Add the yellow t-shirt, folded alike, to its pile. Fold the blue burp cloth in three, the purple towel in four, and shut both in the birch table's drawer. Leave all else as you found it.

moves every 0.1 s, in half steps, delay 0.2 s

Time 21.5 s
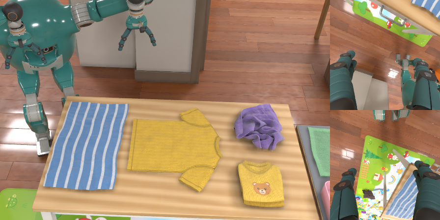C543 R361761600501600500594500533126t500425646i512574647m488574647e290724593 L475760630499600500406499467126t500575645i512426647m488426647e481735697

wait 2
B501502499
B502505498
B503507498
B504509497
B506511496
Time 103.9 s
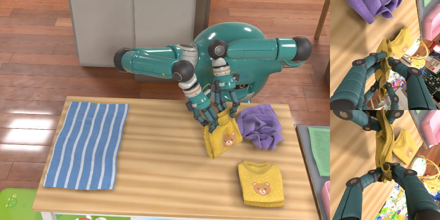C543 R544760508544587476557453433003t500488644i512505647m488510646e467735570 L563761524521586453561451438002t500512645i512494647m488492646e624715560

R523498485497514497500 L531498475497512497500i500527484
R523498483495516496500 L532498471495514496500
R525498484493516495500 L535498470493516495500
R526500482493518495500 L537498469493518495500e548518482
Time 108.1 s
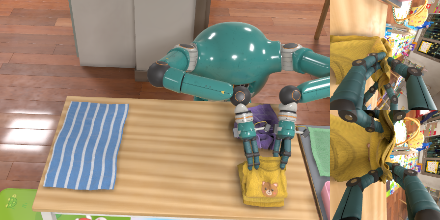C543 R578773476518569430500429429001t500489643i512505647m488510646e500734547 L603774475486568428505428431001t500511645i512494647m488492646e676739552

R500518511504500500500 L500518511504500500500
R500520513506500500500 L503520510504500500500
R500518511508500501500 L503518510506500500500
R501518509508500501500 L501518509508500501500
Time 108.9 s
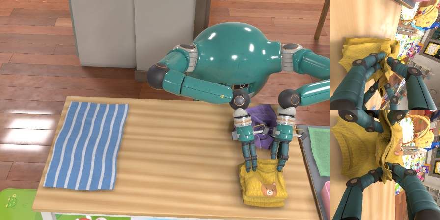C543 R578781480518576438500437423001t500489643i512505647m488510646e499736546 L603782480486575435505435424001t500511645i512494647m488492646e677742552

R500514504513500500500 L500512504513500500500
R500512504513500500500 L501512503513500500500
R499512504513500500500 L501512503511500500500
R499512502513502500500 L501512503513500500500
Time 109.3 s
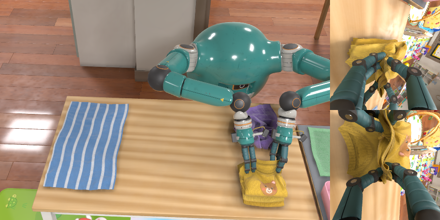C543 R579784482518582445500444417001t500489643i512505647m488510646e500737545 L603785481485580442506443418001t500511645i512494647m488492646e676743551

R499510502513500500500 L499510502513500500500
R499510502513500500500 L500508500513500500500
R498510499513500500500 L500508500513500500500e489496496
R500506500508500501500 L502506501509500499500
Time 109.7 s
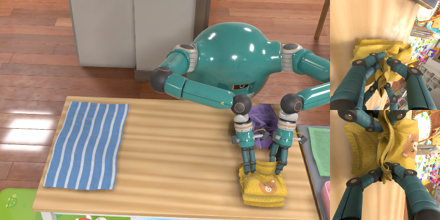C543 R579787482518587453500453412001t500489643i512505647m488510646e502738544 L603788482485585450506450413000t500510645i512494647m488492646e675744550

hold
R500502500502500501500
hold
hold
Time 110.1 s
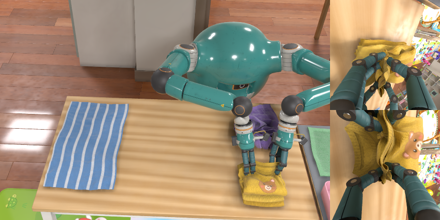C543 R579788483517589457500457410001t500489643i512505647m488510646e503739544 L603789482485588454506455411000t500510645i512494647m488492646e674743550

hold
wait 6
R499500502504500500500t500524486i500476486m500478489 L499500502506500500500t500471482i500525486m500522488
R500498504509500499500t500509495i500494494m500494496 L500500504510500502500t500488492i500507494m500506495
R500498504511500500500t500484502i500520500m500516501 L500500504511500500500t500515500i500481500m500482500
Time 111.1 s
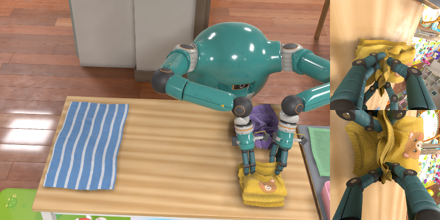C543 R579788482517589458500457410001t500489643i512505647m488510646e503739543 L603789482485588454506455411000t500510645i512494647m488492646e674743550

R500500506510500502500t500472503i500531500m500527501 L500500504511500500500t500528501i500471500m500472501
R500500504510500502500t500469502i500532500m500529500 L499498504511500500500t500532502i500468500m500470501
R500498504511500500500t500480501i500523500m500520500 L498498506511500500500t500522500m500480500
R502498505511500500500i500510500m500508500 L500498504510500502500t500508500i500490500m500492500
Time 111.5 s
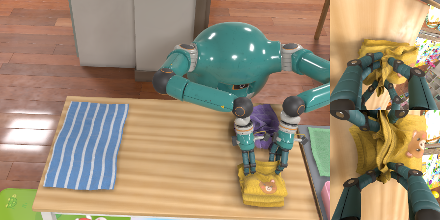C543 R578788484517592464500464407024t500478644i512518647m488521646e504739543 L603789483485591461506462408022t500520644i512482647m488479646e672743549

R500500504510500502500i500502500m500501500 L500500504510500502500i500498500m500499500
R500500504510500502500 L500500504509500499500t500499500
R500498504509500499500t500503500i500498500m500498500 L500498506509500499500t500499500
R500498504509500499500t500507500i500495500m500495500 L498498506508500501500
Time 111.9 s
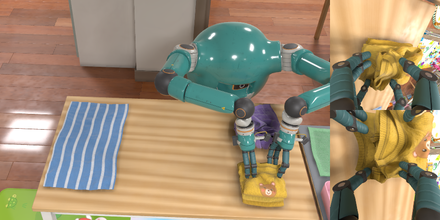C543 R579787485517594472500471404062t500459645i512539647m488539647e507740542 L603788484484594469506469405062t500540645i512461647m488461647e670743549

R500498506508500501500t500502500i500498500m500499500e509496499 L500498504508500501500
R500498504508500501500i500501500e508494501 L500500504511500500500
R500498504509500499500 L500498504509500499500
R500498504508500501500m500501500 L500498504508500501500
